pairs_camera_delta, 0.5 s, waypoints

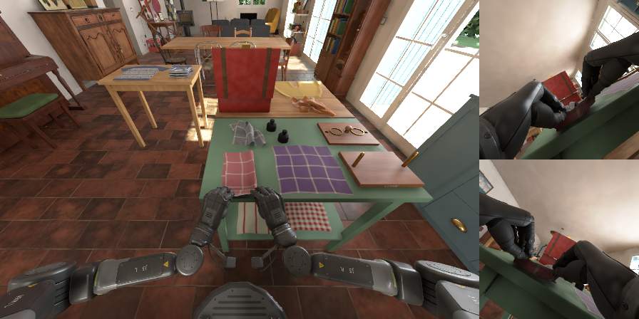R 53 123 562, -35 -26 90, -13 -94 -32, 0, tips 16 45 125, 21 56 127, 4 52 127, -12 47 122, -28 49 109. L -31 123 563, 36 -25 90, -14 94 32, 0, tips 14 -39 125, 22 -50 126, 4 -50 126, -13 -47 122, -28 -49 110. Base. Head 0 40. Camera 527, 0 -70 -71

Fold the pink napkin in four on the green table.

R: position x=-2 y=-42 z=-1 rotation rx=-13.6 ry=-0.4 rz=-0.3 thumb thumb_x=+1 thumb_y=+21 thumb_z=-8 index index_x=-1 index_y=-14 index_z=-5 middle middle_x=+1 middle_y=-9 middle_z=-5 ring ring_x=+0 ring_y=+0 ring_z=+0 little little_x=+0 little_y=+0 little_z=+0 | L: position x=-1 y=-40 z=-1 rotation rx=-13.6 ry=-0.5 rz=-0.6 thumb thumb_x=+2 thumb_y=-21 thumb_z=-8 index index_x=-2 index_y=+12 index_z=-5 middle middle_x=+1 middle_y=+6 middle_z=-3 ring ring_x=+0 ring_y=+0 ring_z=+0 little little_x=+0 little_y=+0 little_z=+0 | base forward=+0 left=+0 turn_left=+0.0 | head pan=+0.7 tilt=-0.6
